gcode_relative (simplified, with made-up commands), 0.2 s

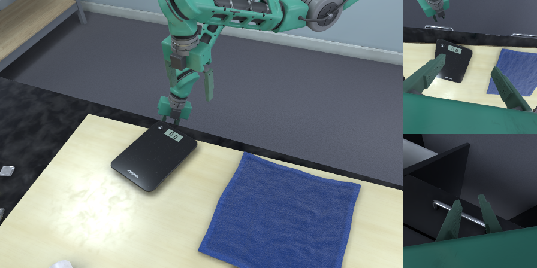R 399 -278 45, 42 -18 -89, -58 70 -42, 36. L 470 -78 401, 0 0 -100, 0 100 0, 104. Base. Camera 1013 358 993, -53 -41 -74, -55 84 -7

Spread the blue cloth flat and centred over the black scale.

T1 G91 G1 X-16.3 Y18.9 Z31.3 A1.5 B2.3 C-1.1 S36.4
T2 G91 G1 X-1.4 Y12.2 Z-4.1 A0.0 B0.0 C0.0 S101.0
